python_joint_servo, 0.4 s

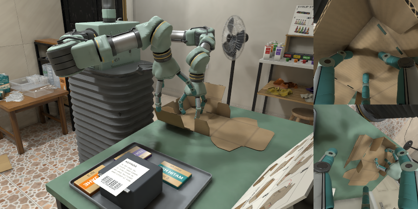R joints 91 44 -76 99 137 -106 0, 504 -167 157, 1 34 -94, 1 94 35, 142, tips 0 -81 147, 71 41 147, -70 40 147. L joints 93 14 -103 89 121 -93 -4, 504 17 17, 0 -1 -100, 28 96 -1, 71, tips 0 42 146, 38 -21 147, -38 -22 146. Torso joints 293. Base. Camera 958 -859 454, -56 74 -38, 80 60 1
right.servo_j([1.587, 0.775, -1.325, 1.731, 2.394, -1.844, 0.008])
right.gripper.move(0.142)
right.move_thumb(0.000, -0.081, 0.147)
right.move_index(0.071, 0.041, 0.147)
right.move_middle(-0.070, 0.040, 0.147)
left.servo_j([1.622, 0.240, -1.789, 1.556, 2.112, -1.620, -0.062])
left.gripper.move(0.071)
left.move_thumb(0.000, 0.042, 0.146)
left.move_index(0.038, -0.021, 0.147)
left.move_middle(-0.038, -0.022, 0.146)
torso.move(0.293)
base.move(0.000, 0.000, 0.000)

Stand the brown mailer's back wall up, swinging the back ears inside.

right.servo_j([1.588, 0.698, -1.364, 1.645, 2.318, -1.880, 0.002])
right.gripper.move(0.119)
right.move_thumb(0.000, -0.067, 0.147)
right.move_index(0.058, 0.033, 0.146)
right.move_middle(-0.058, 0.033, 0.147)
left.servo_j([1.605, 0.235, -1.802, 1.554, 2.085, -1.609, -0.051])
left.gripper.move(0.076)
left.move_thumb(0.000, 0.043, 0.147)
left.move_index(0.040, -0.030, 0.148)
left.move_middle(-0.040, -0.019, 0.147)
